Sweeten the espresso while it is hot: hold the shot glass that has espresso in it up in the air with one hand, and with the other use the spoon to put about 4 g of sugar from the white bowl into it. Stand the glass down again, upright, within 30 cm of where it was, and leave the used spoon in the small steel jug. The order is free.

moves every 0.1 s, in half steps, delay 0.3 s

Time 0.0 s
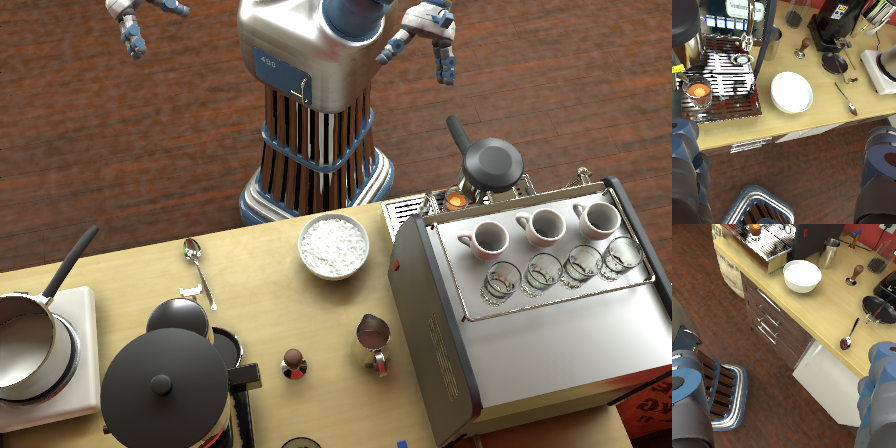C563 R416752493564561453446493416115t500428616i515570617m485570617e416685578 L547749467473564428408462501115t500572616i515429617m485429617e563691580

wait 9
R503500499
R516504493502500501500t500505500i500494500m500494500
R533510483504502502500t500511500i500488500m500488500
R560520471507504503500t500511500i500489500m500489500
R586528460510504506500t500507500i500497500m500497500
R597532454512504507500t500505501i500497501m500497501
R602532451512504507500t500500499i500499499m500499499
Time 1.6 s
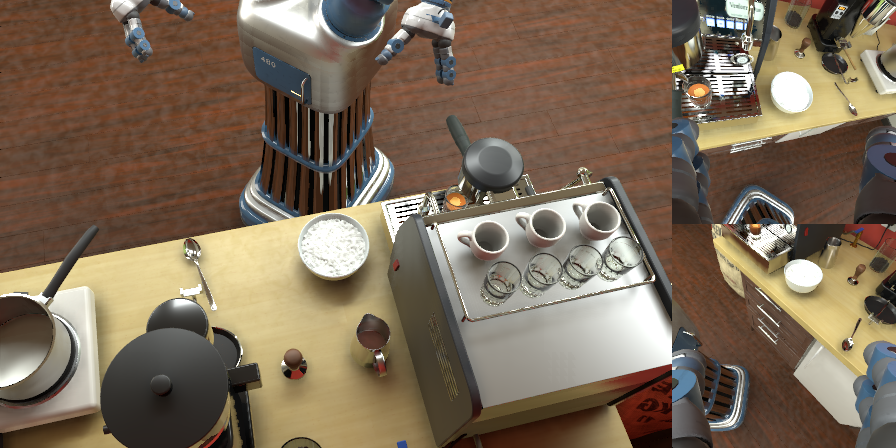C563 R419753491564561453445494417109t500433617i515565618m485565618e416685577 L547749467473564428408462501115t500572616i515429617m485429617e563691580

R604532452510506506500t500502499i500497499m500497499
R603532454508506506500
R604532457508506506500t500507501i500496501m500496501
R604532457507506505500t500501500i500499500m500499500
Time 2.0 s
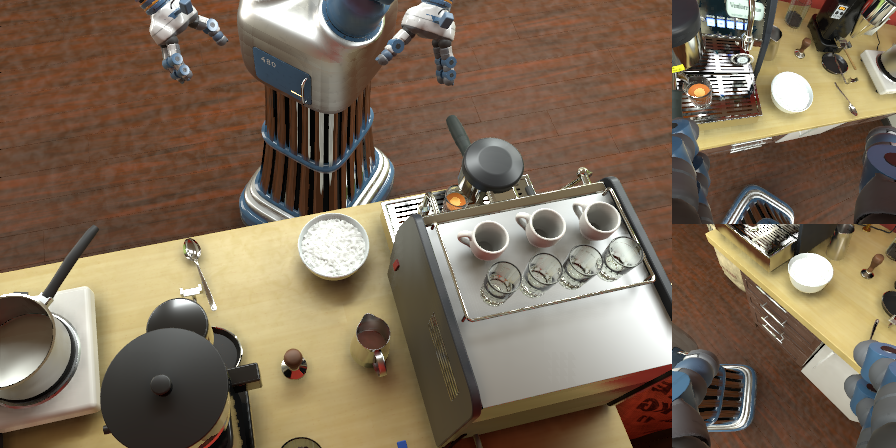C563 R440760481559568458443499418096t500441617i515559618m485559618e420684570 L547749467473564428408462501115t500572616i515429617m485429617e563690580

R604532457505506504500
R606534459503508503500
R605536461499508502500
R605536461498508499500
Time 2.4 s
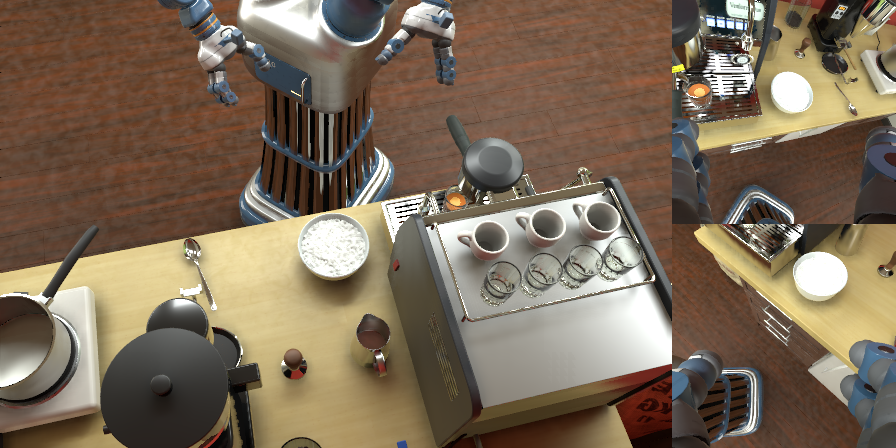C563 R463768471555573460439501421089t500444617i515556618m485556618e427686557 L547749467473564428408462501115t500572616i515429617m485429617e563690580

R602538462495510496500
R601540464493510495500
R601544466492510494500
R602544467488510493500
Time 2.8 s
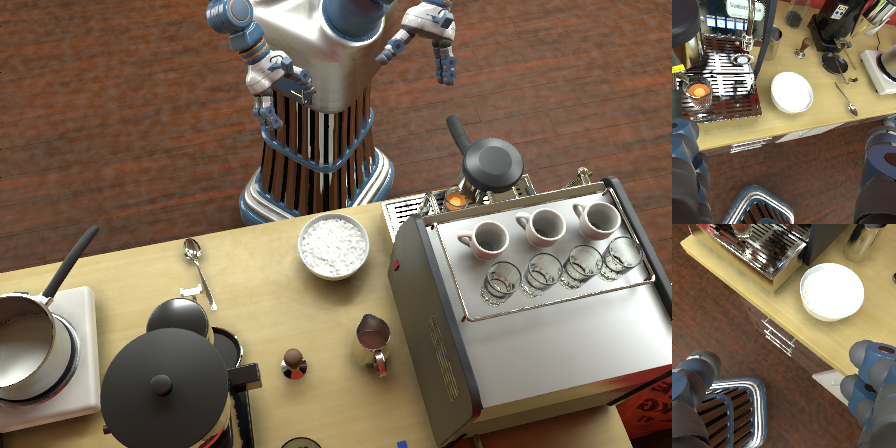C563 R483775463552575458436502424091t500443616i515556618m485556618e437689543 L547749467473564428408462501115t500572616i515429617m485429617e563690580

R602546468485510489500
R599548469484510487500
R598548471482510486500
R600550472480510485500
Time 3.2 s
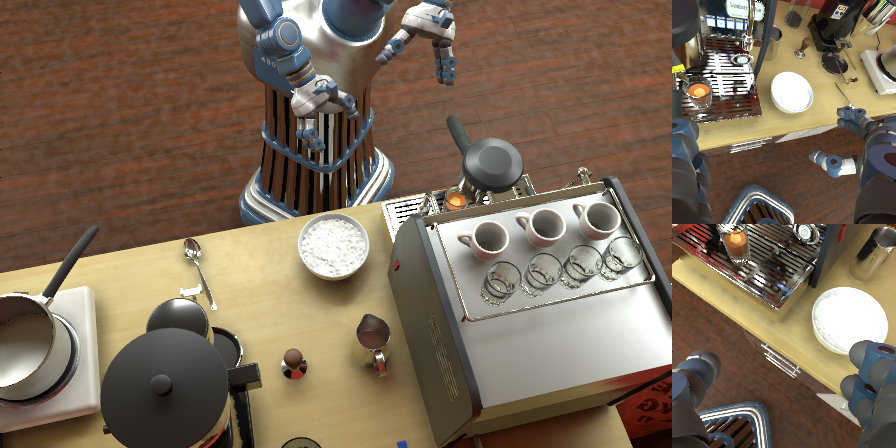C563 R506784455551571451430500428091t500442616i515556618m485556618e444699529 L547749467473564428408462501115t500572616i515429617m485429617e563690580

R602550473479510483500
R603550475478510480500
R600550478478510480500
R593548480480508481500
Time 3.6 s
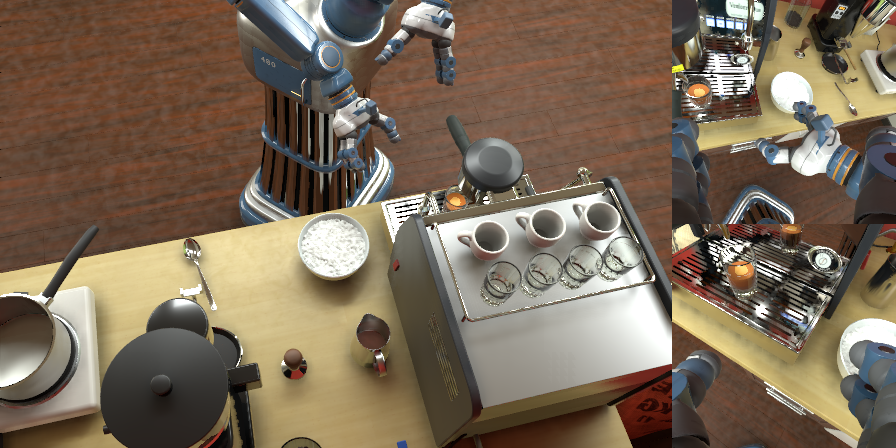C563 R532797448553558438425498434091t500442616i515556618m485556618e446723512 L547749467473564428408462501115t500572616i515429617m485429617e563691580

R567536484484506487500
R541522491490504492500
R518510494495502496500
hold
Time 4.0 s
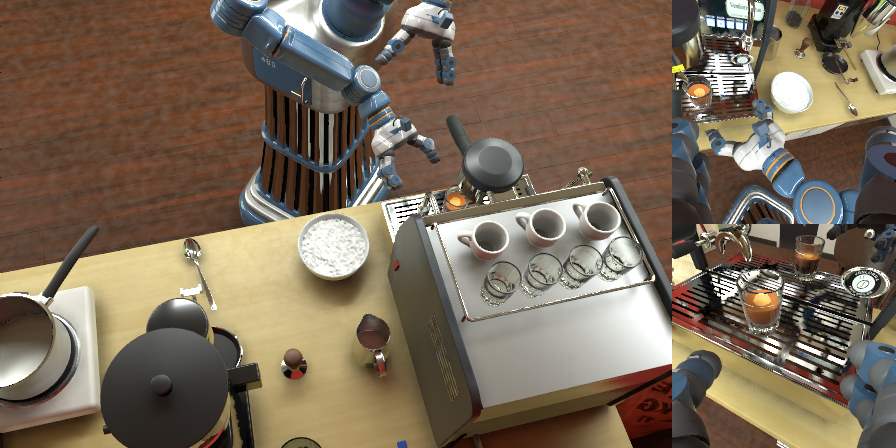C563 R551806443555542428420499439091t500442616i515556618m485556618e459751505 L547749467473564428408462501115t500572616i515429617m485429617e563690580

R498500499498500499500
hold
hold
hold
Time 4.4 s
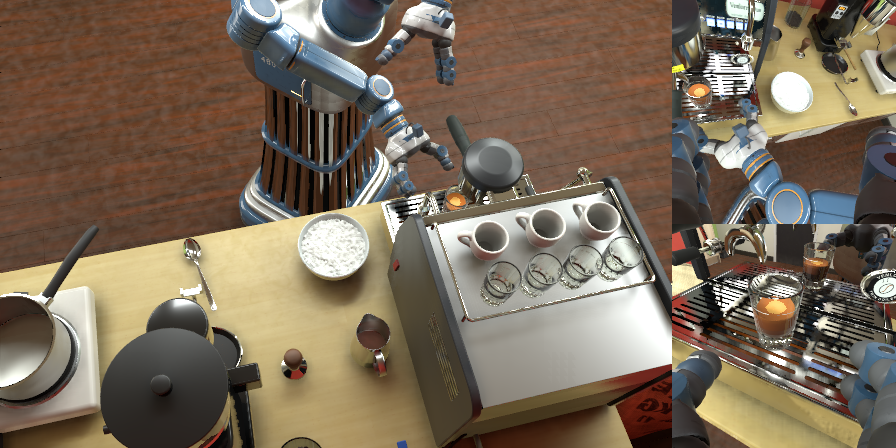C563 R560811441555535424419500442091t500442616i515556618m485556618e464758505 L547749467473564428408462501115t500572616i515429617m485429617e563690580

hold
R505500493t500505500i500496500m500496500
R512500486
R524502478i500495500m500495500
R530502469t500505500i500495500m500495500
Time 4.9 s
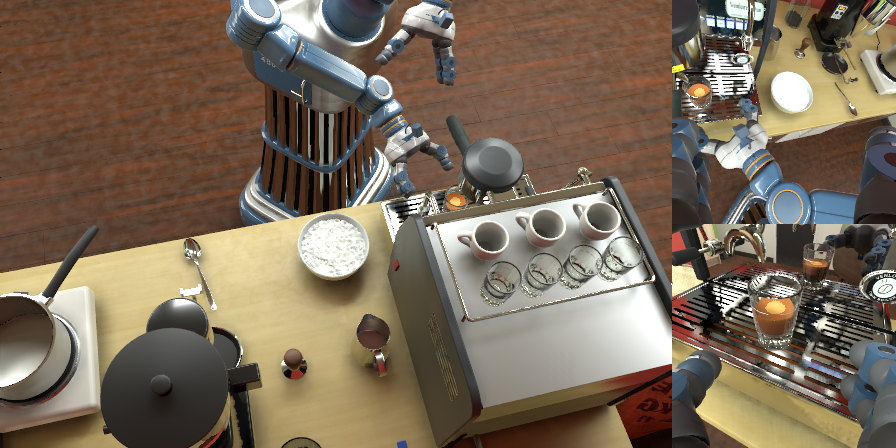C563 R559811441555534424419500442091t500443616i515556618m485556618e463759505 L547749467473564428408462501115t500572616i515429617m485429617e563691580

R534504464t500505500i500495500m500495500
R536504461t500505500i500495500m500495500
R538504461t500505500i500495500m500495500
R533502466t500505500i500495500m500495500
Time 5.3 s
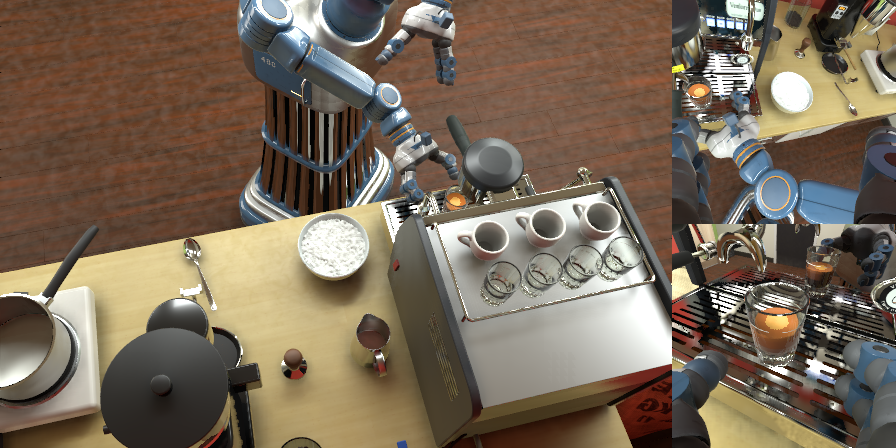C563 R565811435555534424419500441080t500448616i515551617m485551617e470760506 L547749467473564428408462501115t500572616i515429617m485429617e563690580

R525502476t500505500i500495500m500495500
R515502485t500505500i500495500m500495500
R506500492t500505500i500495500m500495500
Rt500505500i500495500m500495500
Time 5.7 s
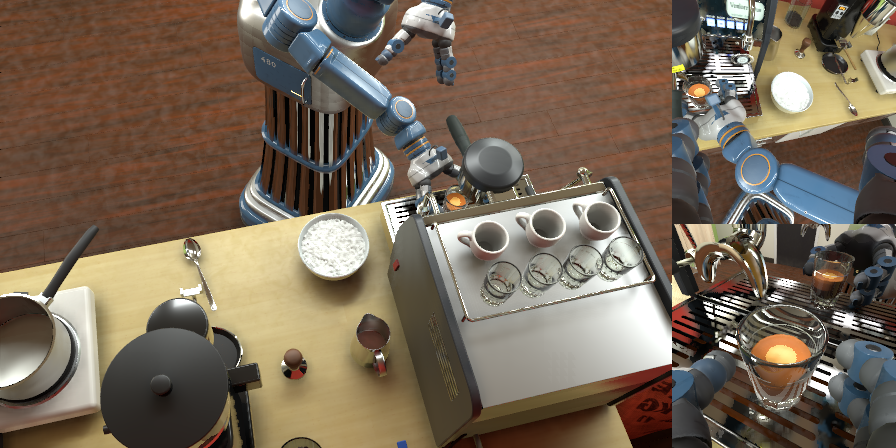C563 R572812427555534424419500441069t500454616i515546617m485546617e482764509 L547749467473564428408462501115t500572616i515429617m485429617e563690580

Rt500505500i500495500m500495500
Rt500505500i500495500m500495500
Rt500505500i500495500m500495500
Rt500505500i500495500m500495500
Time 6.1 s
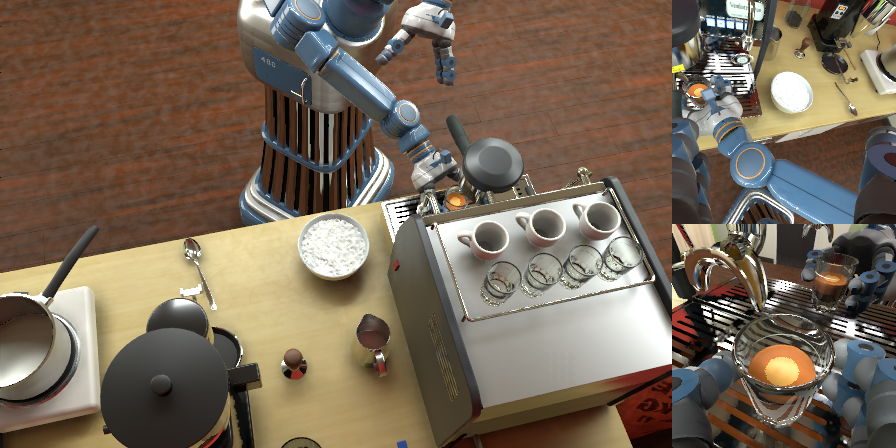C563 R574812426555534424419500441059t500459616i515541618m485541618e487765511 L547749467473564428408462501115t500572616i515429617m485429617e563690580

Rt500505500i500495500m500495500
Rt500506500i500495500m500495500
Rt500501500i500499500m500499500
Rt500504499i500497499m500497499
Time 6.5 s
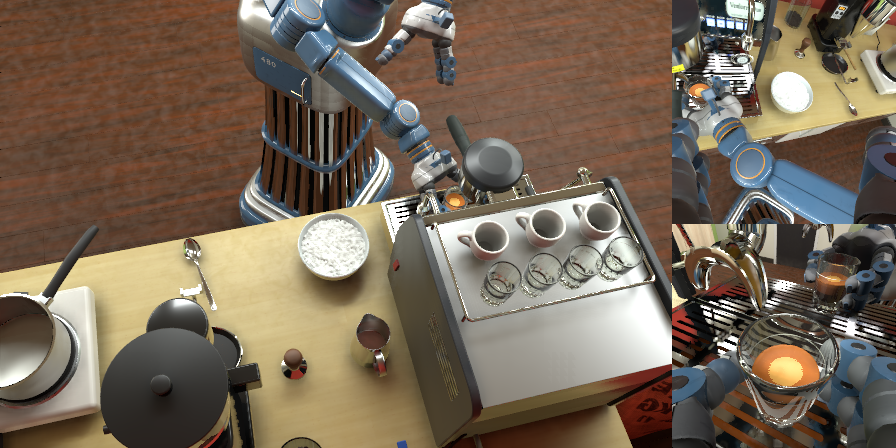C563 R574812426555534424419500441049t500464616i515536618m485536618e487765511 L547749467473564428408462501115t500572616i515429617m485429617e563691580

Rt500508497i500494498m500494498
Rt500510496i500492497m500492497
hold
Rt500510497i500492498m500491498
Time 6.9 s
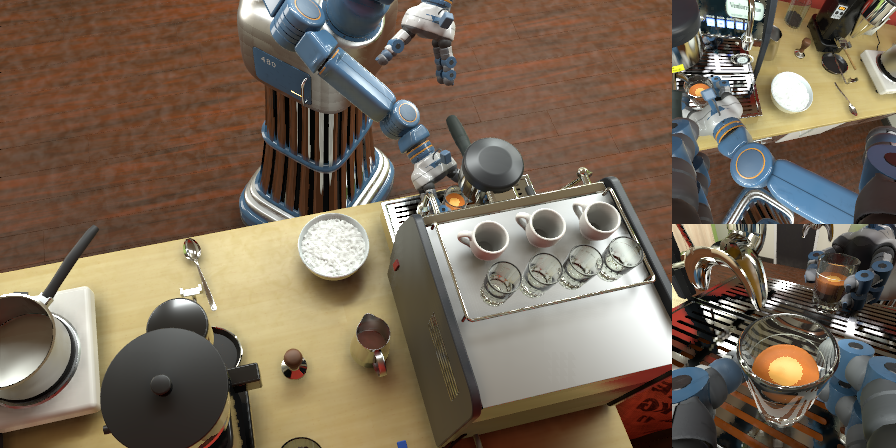C563 R574812426555534424419500441046t500465616i515534618m485534618e487765510 L547749467473564428408462501115t500572616i515429617m485429617e563691580

L498500499t500498500i500503500m500503500
R500496500 L487504488503504497500t500492500i500509500m500509500
R497492501 L472510473508508492500t500488500i500512500m500512500
R480482501 L452520450512514486500t500489500i500511500m500511500
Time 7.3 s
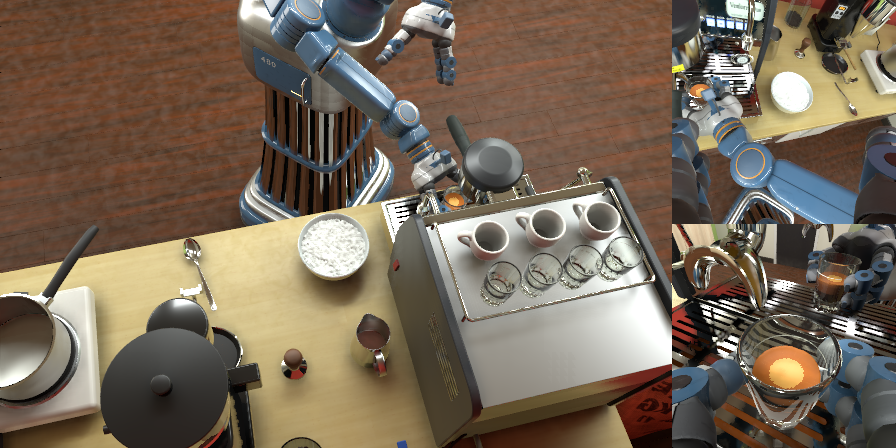C563 R574813426555534424419500441044t500467615i515534617m485534617e487765511 L547749467473564428408462501115t500572616i515429617m485429617e563691580

R457474500500502500500 L431528431515518480500t500489499i500511499m500511499
R437472500 L416534420517522479500t500489500i500511500m500511500
R427476504500504500500 L414538419517524481500t500489499i500511499m500511499
R422482511500506500500 L416540420515522485500t500489497i500512496m500512496
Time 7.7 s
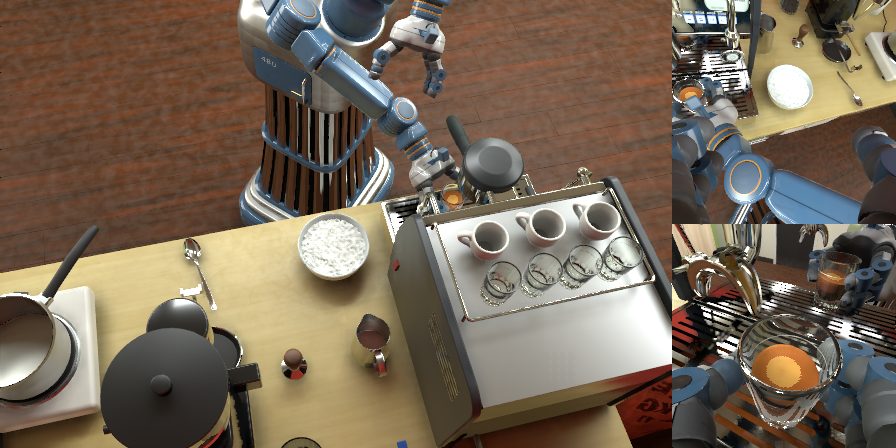C563 R571810426555534424419500442044t500467615i515534617m484534617e484763509 L539752459473571435405469506096t500560616i515442618m485442618e562685569

R421488517500506500500e416482489 L418540421513520488500t500488495i500512495m500512495
R419496518500508500500e416494494 L417542423510520491500t500493498i500503500m500503500
R418502520500508500500e423494498 L417546424508520492500t500491498i500506499m500506499
R420506521500508500500e428494503 L417548424505516493500t500497497i500504497m500504497
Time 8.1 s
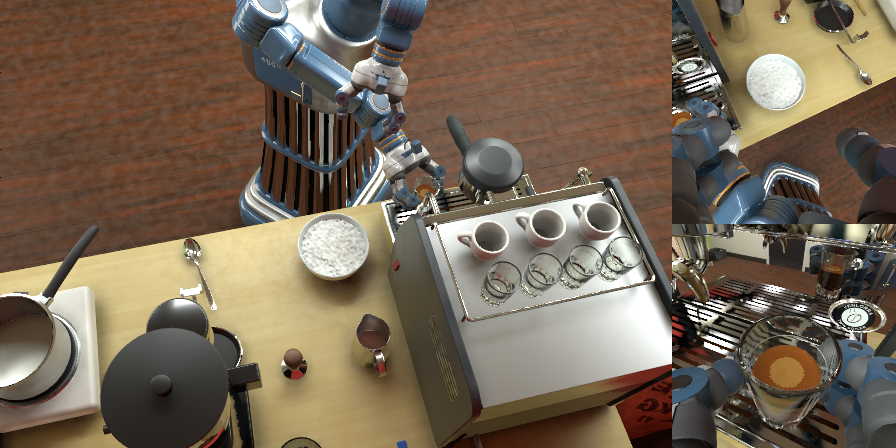C563 R555806428552534422417500445044t500467615i515534617m484534617e467756505 L520761441474582449404481519070t500547615i515455616m485455616e554677537

R421512524500508500500e429504505 L417550429503514493500t500496499i500504499m500504499
R421510524500508500500 L413550432497512492500t500491497i500508498m500508498
R421516524500508500500 L413556434495510491500t500501500i500499500m500499500
R422522526500508500500 L413560438494508489500t500497499i500503499m500503499
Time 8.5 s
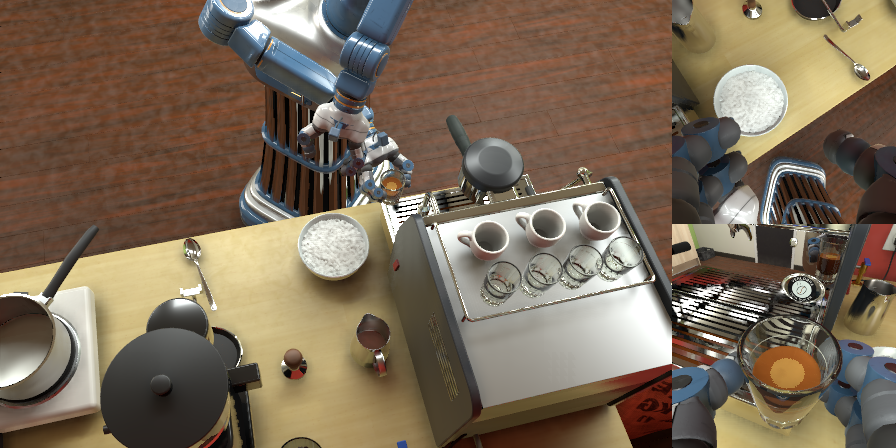C563 R537806432547534419413500450044t500467615i515534617m484534617e449755505 L501772424472587459406485531055t500539611i515462613m485462613e551684508

R425522530500508500500 L414562441490506487500t500504500i500498499m500498499
R431524532500508500500 L414564445486504488500t500500499i500499500m500499500
R436524530500508500500 L413566449484504487500t500497498i500502499m500502499
R454518522 L414570452482504486500t500502499i500499499m500499499
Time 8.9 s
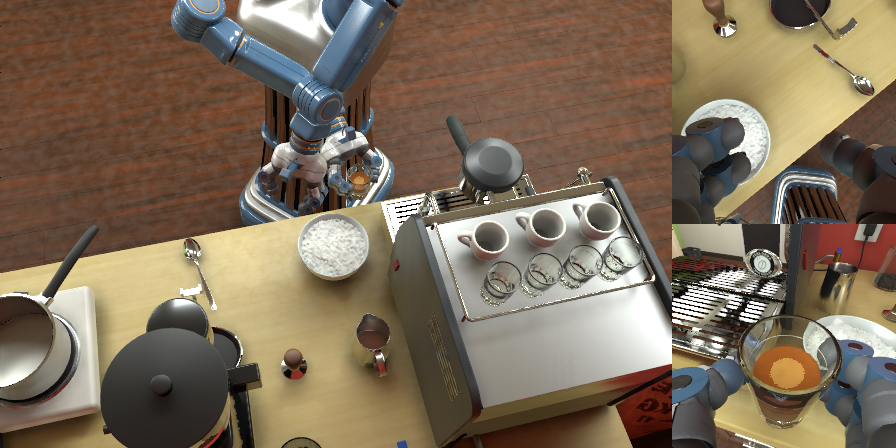C563 R519811438542534416411500455044t500467615i515534617m484534617e434756508 L482785411475588458408492538050t500536611i515464613m485464613e538694486

R472512515500504500500 L415574454480502485500t500503500
R488504508 L418576458477500486500
R497500503 L420578458477500488500
L425578461476500490500
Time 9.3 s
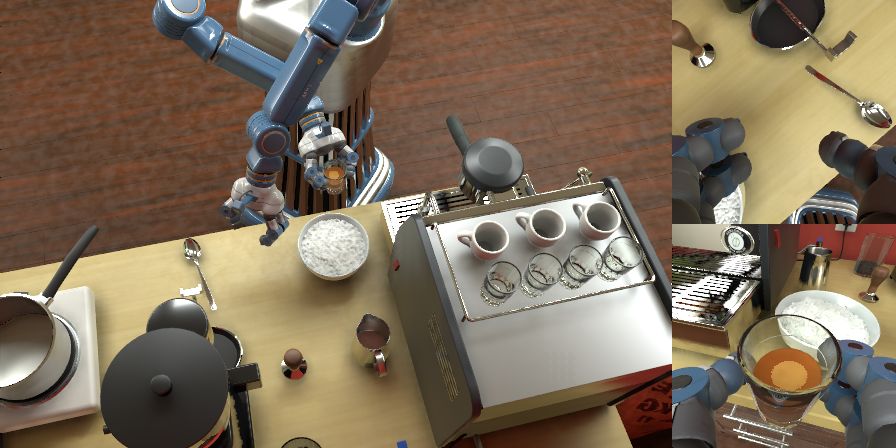C563 R508815443538534414409500459044t500467615i515534617m484534617e423759512 L465799401481585451409504541049t500536609i515464612m485464612e515707476

L432574465477500493500
L448554474481500494500
L467532484486498497500
L484512491
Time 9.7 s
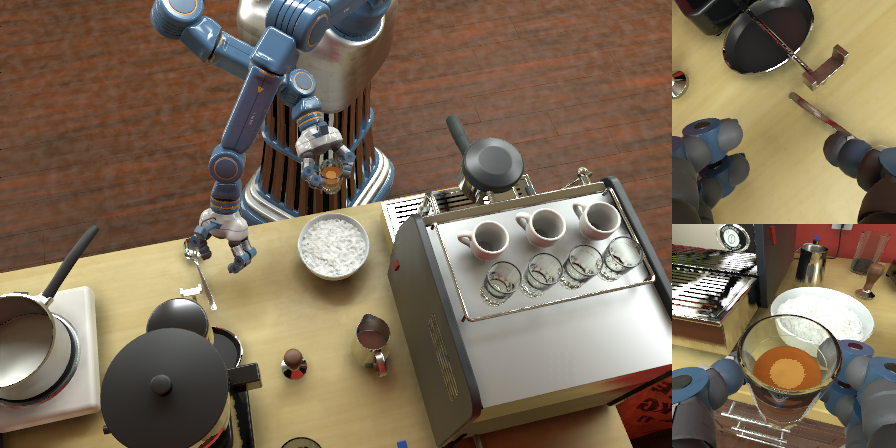C563 R506816444537534414408500460044t500467615i515534617m484534617e422759512 L445820392489577437410519539054t500539610i515463611m485463611e489727475

hold
hold
hold
hold
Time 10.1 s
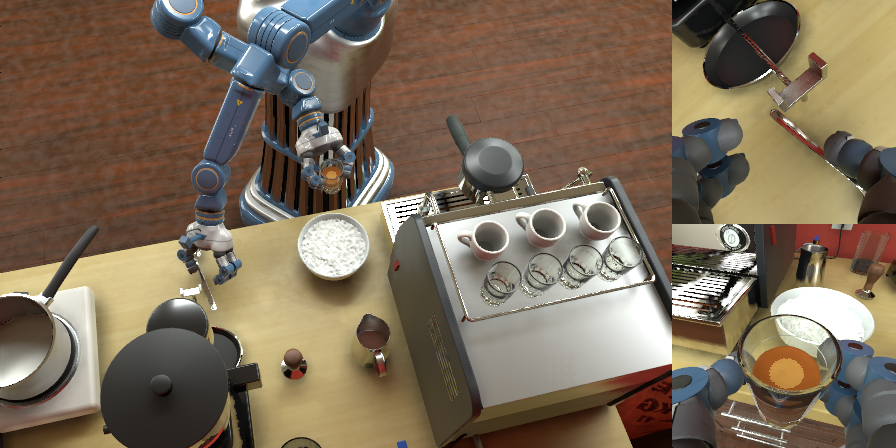C563 R506816444537534414408500460044t500467615i515534617m484534617e422759512 L438827389491572432410524537054t500539610i515463611m485463611e479741477

hold
L503496499
hold
L502498501
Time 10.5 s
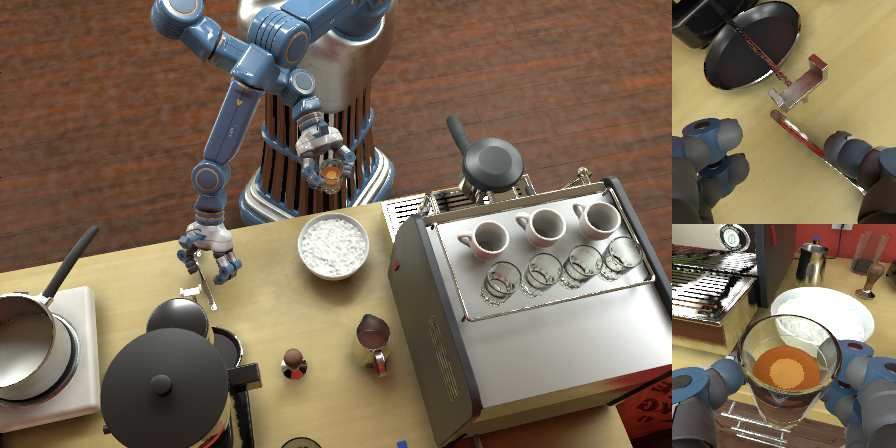C563 R506816444537534414408500460044t500467615i515534617m484534617e422759512 L438827389491572431410524537054t500539610i515463611m485463611e479741477

hold
hold
L499504497
L499514491
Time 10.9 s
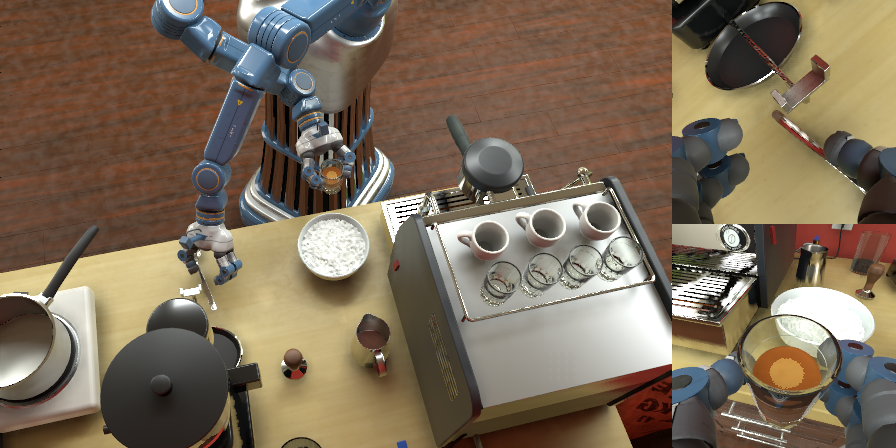C563 R506816444537534414408500460044t500467615i515534617m484534617e422759512 L439826389491572431410524537054t500539610i515463611m485463611e479741477

L496528483
L494536478
L495538481
L499532487
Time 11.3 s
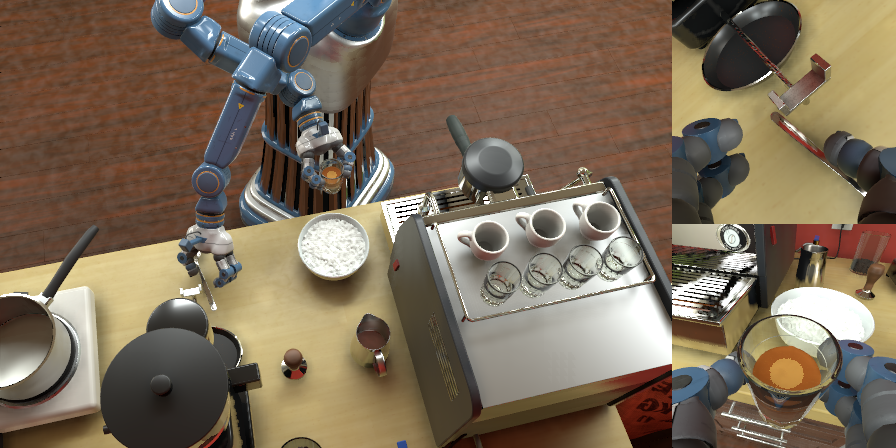C563 R506816444537534414408500460044t500467615i515534617m484534617e422759512 L438829387491572431410524537054t500539610i515463611m485463611e480743476

L502524494
L509516499504500500500
L516508502511498500500
L526504506516496498500
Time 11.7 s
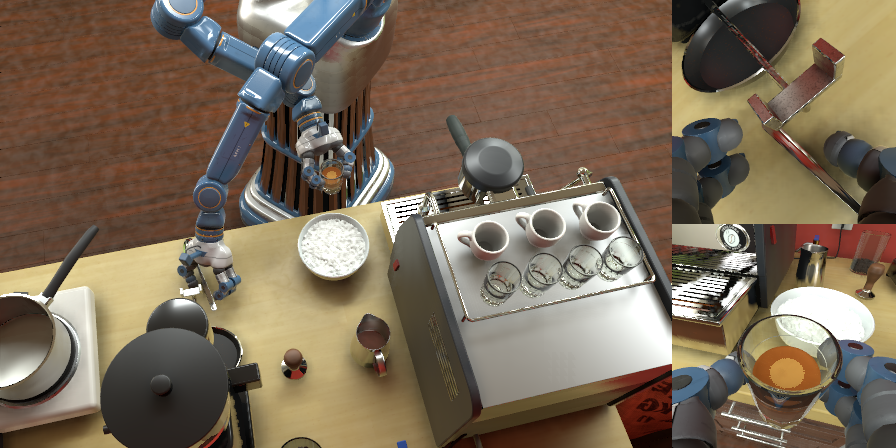C563 R506816444537534414408500460044t500467615i515534617m484534617e422759512 L438836383491572432410524537054t500539610i515463611m485463611e481755474

L533500509519496497500
L536500513521498496500
L533500514521500496500
L533500516519500497500
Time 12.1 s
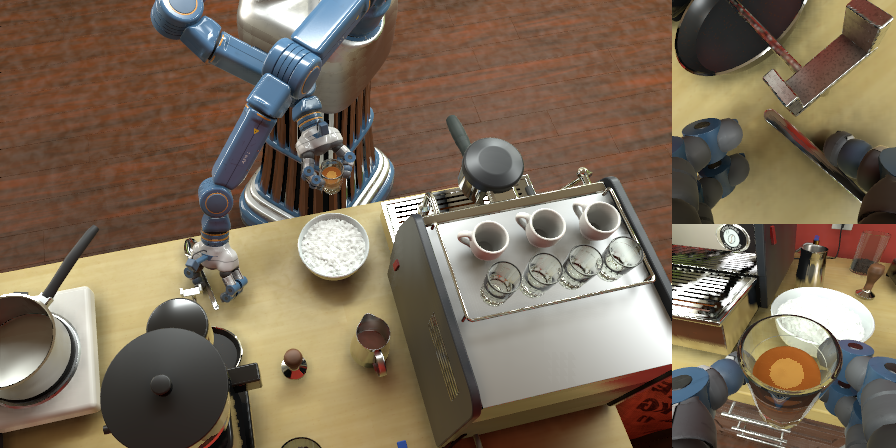C563 R506816444537534414408500460044t500467615i515534617m484534617e422759512 L442838384493578438410522537054t500539610i515463611m485463611e485757471

L531500519517502496500
Rt500508498i501491498m501491497 L528500520517504496500
L522500515512504496500
L514500512507504499500
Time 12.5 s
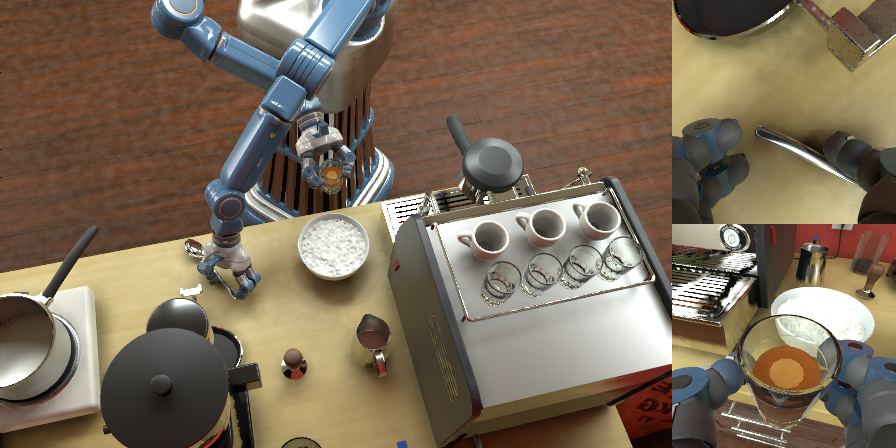C563 R506816444537534414408500460044t500467615i515534617m484534617e422759512 L449839387496587450410519540054t500539610i515463611m485463611e492753467

L508498508504502500500
hold
hold
hold
